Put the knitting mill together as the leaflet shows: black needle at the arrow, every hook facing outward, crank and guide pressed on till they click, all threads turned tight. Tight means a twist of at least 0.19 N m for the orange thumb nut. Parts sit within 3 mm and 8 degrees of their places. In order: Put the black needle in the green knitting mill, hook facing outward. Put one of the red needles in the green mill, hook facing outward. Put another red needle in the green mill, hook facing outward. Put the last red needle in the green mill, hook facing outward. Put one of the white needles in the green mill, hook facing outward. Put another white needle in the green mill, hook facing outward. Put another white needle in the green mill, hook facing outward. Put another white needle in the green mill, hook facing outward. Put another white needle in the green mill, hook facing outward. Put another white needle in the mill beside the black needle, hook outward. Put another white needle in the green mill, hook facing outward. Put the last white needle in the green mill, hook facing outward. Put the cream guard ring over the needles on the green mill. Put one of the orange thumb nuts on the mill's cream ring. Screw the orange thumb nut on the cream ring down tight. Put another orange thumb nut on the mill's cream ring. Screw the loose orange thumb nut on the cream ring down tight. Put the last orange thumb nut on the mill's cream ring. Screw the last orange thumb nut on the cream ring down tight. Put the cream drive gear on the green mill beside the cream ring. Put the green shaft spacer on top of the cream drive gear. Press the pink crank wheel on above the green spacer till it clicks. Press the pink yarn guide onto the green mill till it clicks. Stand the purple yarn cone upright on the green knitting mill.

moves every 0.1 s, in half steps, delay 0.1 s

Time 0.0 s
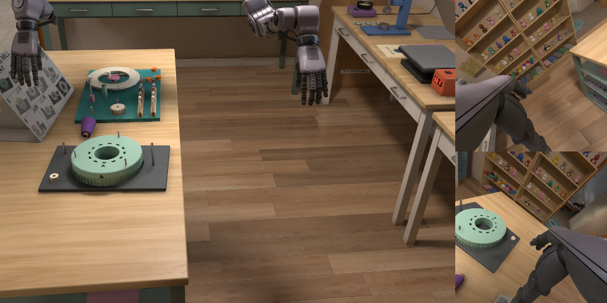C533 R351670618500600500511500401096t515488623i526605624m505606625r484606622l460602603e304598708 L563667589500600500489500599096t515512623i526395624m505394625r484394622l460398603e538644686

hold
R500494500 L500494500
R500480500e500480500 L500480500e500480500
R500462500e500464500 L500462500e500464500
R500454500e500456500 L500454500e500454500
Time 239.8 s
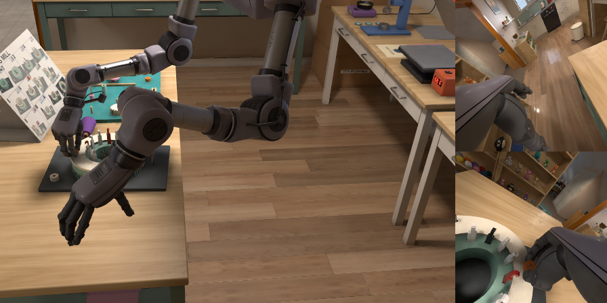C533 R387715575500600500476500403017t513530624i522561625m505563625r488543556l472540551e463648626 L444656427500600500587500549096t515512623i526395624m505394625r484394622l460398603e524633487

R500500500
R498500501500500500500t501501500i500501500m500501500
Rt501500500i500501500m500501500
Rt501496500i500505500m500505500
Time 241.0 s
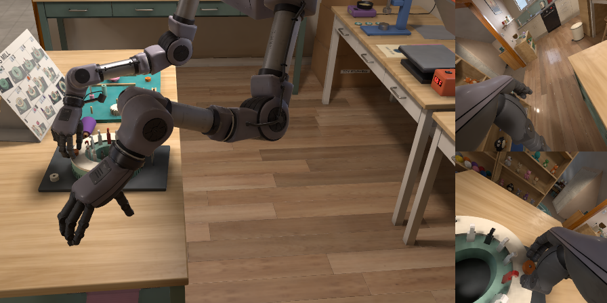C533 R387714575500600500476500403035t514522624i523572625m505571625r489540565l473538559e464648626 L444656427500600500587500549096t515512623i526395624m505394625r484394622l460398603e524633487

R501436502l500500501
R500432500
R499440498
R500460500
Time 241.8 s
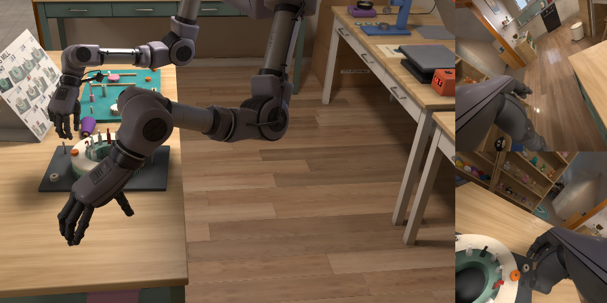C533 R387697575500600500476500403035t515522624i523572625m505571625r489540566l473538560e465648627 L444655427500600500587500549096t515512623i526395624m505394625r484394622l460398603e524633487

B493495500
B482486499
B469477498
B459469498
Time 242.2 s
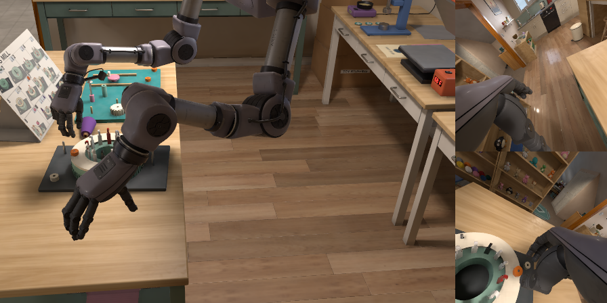C533 R390697580500600500476500403035t515522624i523572625m505571625r489540566l473538560e467648630 L446655432500600500587500548096t515512623i526395624m505394625r484394622l460398603e525633491

B454466498
B456467498
B462471498
B471478499
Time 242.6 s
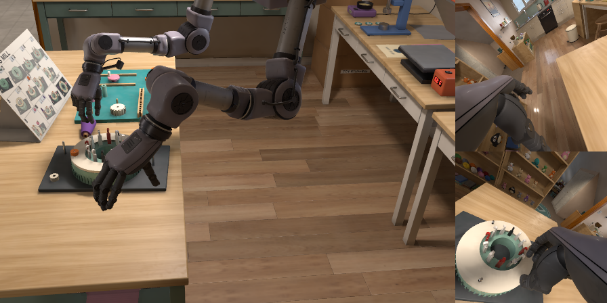C533 R399697602500600500475500403035t515522624i523572625m505571625r489540566l473538560e476648651 L455656454500600500588500548096t515512623i526395624m505394625r484394622l460398603e534633511

B485489499
hold
hold
hold
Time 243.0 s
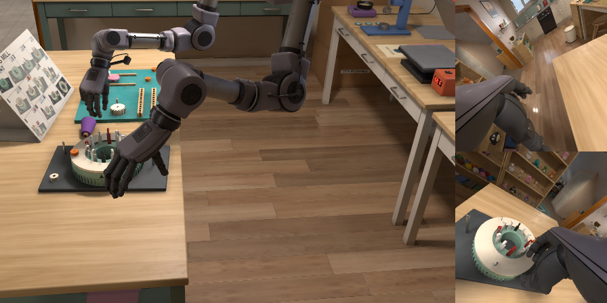C533 R402697609500600500475500403035t515522624i523572625m505571625r489540566l473538560e481648661 L457655460500600500588500548096t515512623i526395624m505394625r484394622l460398603e538633521

hold
hold
R501500504500502500500
R505504531500514500500
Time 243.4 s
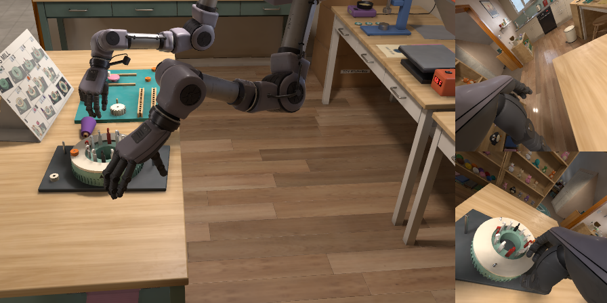C533 R402697609500600500475500403035t515522624i523572625m505571625r489540566l473538560e480648660 L457655460500600500588500548096t515512623i526395624m505394625r484394622l460398603e537633520

R509508563500528500500
R514514597500540500500
R516516617500548500500
R519518627500554500500
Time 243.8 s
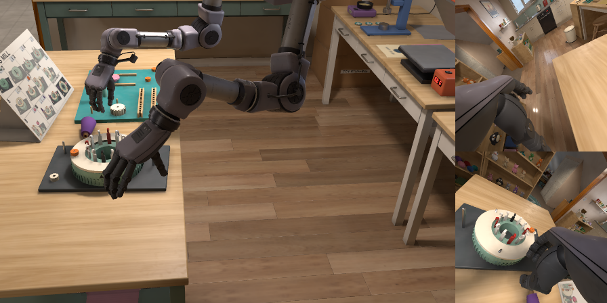C533 R404699624500600500454500411035t515522624i523572625m505571625r489540566l473538560e486650671 L457655460500600500588500548096t515512623i526395624m505394625r484394622l460398603e537633520

R520516625500554500500
R520516625500556500500
R519516627501556502500
R518516626501556502500
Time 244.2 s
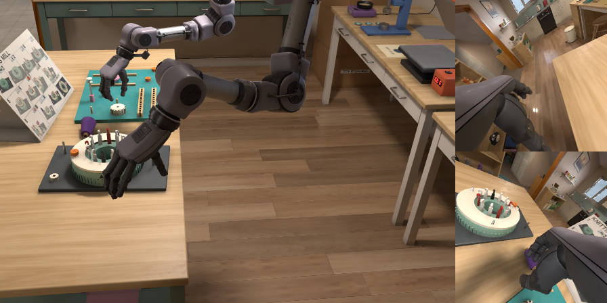C533 R408702650501600500423500436035t515522624i523572625m505571625r489540566l473538560e498647695 L457656460500600500588500548096t515512623i526395624m505394625r484394622l460398603e537633520

R518518623500556500500
R518516619500554500500
R516516617501554502500
R517516614503552500500
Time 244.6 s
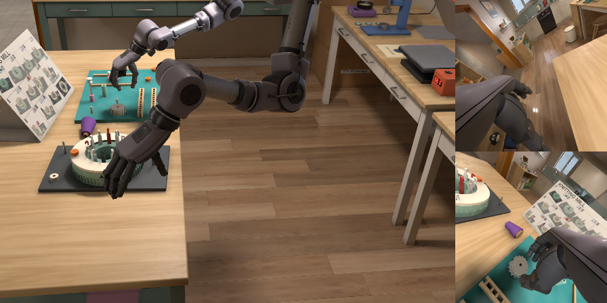C533 R412705676500600499404500471035t515522624i523572625m505571625r489540566l473538560e506638714 L457655460500600500588500548096t515512623i526395624m505394625r484394622l460398603e537633520

R517516614502550499500
R517518621500552500500
R518518626501552502500
R518518626501552502500
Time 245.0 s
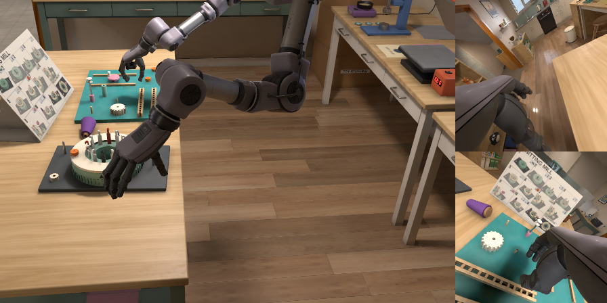C533 R415709700500600499400500507035t515522624i523572625m505571625r489540566l473538560e508628727 L457656460500600500588500548096t515512623i526395624m505394625r484394622l460398603e537633520

R518516626500554500500
R518516629500556500500
R518516626503554500500
R518516623503554500500
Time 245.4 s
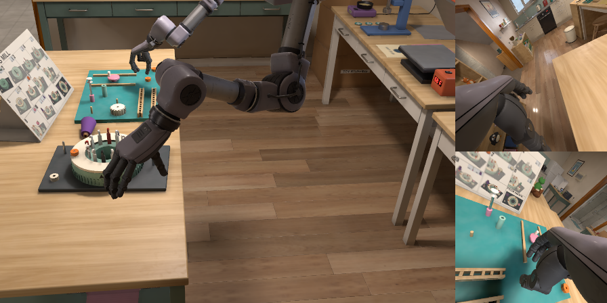C533 R419712727500600499410500544035t515522624i523572625m505571625r489540566l473538560e506618736 L457656460500600500588500548096t515512623i526395624m505394625r484394622l460398603e537633520

R520516625500554500500
R519516627500556500500
R518516623502554499500
R516516610502550499500
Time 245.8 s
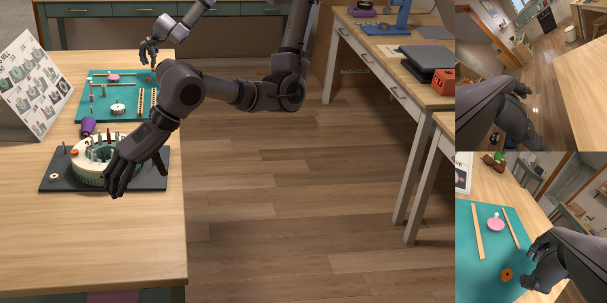C533 R423715753500600499434500575035t515522624i523572625m505571625r489540566l473538560e503614739 L457656460500600500588500548096t515512623i526395624m505394625r484394622l460398603e537633520

R512514591502542499500
R508520558502528499500
R505524526
R502518506500504500500
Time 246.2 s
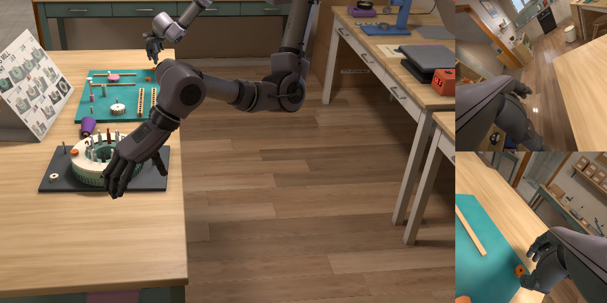C533 R425719770500600500455500589035t515522624i523572625m505571625r489540566l473538560e498617737 L457656460500600500588500548096t515512623i526395624m505394625r484394622l460398603e537633520

R500506500
hold
hold
hold
hold
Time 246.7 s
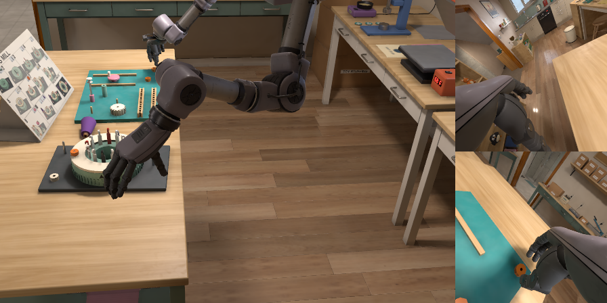C533 R425720770500600500456500590035t515522624i523572625m505571625r489540566l473538560e498619735 L457656460500600500588500548096t515512623i526395624m505394625r484394622l460398603e537633520

hold
R496520501
R494538502
R496542498
R499534498
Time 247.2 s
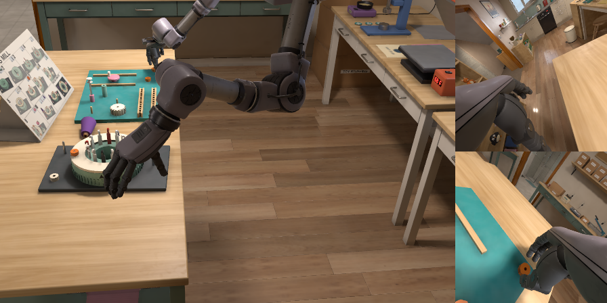C533 R425726770500600499456501590035t515522624i523572625m505571625r489540566l473538560e497624731 L457655460500600500588500548096t515512623i526395624m505394625r484394622l460398603e537633520

R500520500
hold
hold
hold
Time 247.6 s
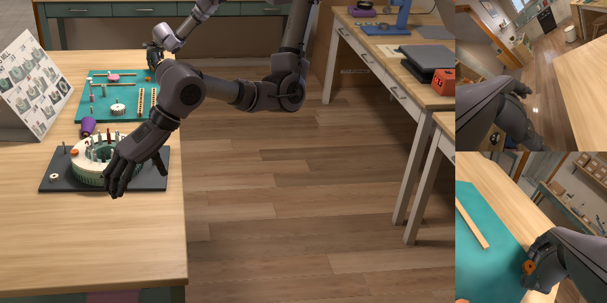C533 R425729770500600500456501590035t515522624i523572625m505571625r489540566l473538560e495628727 L457656460500600500588500548096t515512623i526395624m505394625r484394622l460398603e537633520

Rt500502500i500499500m500498500
Rt500505500i500496500m500495500
hold
Rt500505500i500496500m500495500
Rt500504500i500496500m500495500
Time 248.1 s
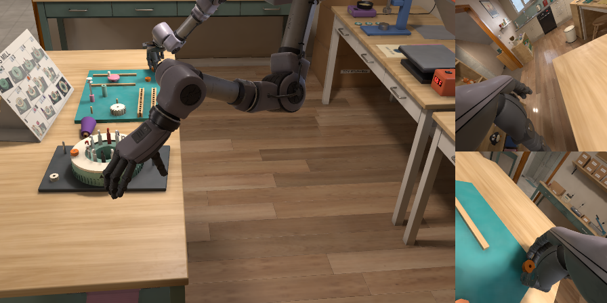C533 R425729770500600500456500590026t515526624i522568625m505567625r489540566l473538560e495628727 L457656460500600500588500548096t515512623i526395624m505394625r484394622l460398603e537633520

Rt500504500i500496500m500495500
Rt500502500i500496500m500498500
Rt500499500i500496500m500500499
Ri500496500
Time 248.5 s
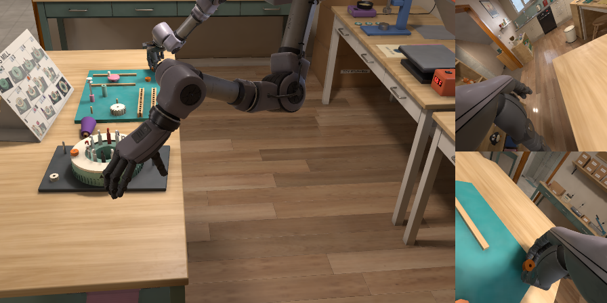C533 R425729770500600500456500590021t515528625i522564625m505564626r489540566l473538560e495628727 L457655460500600500588500548096t515512623i526395624m505394625r484394622l460398603e537633520

Rt500505499i500499500m500497499
Rt500511497i500499499m500495499r500500498l500500498
Rr500500497
Rt501509498i500497499l500500497
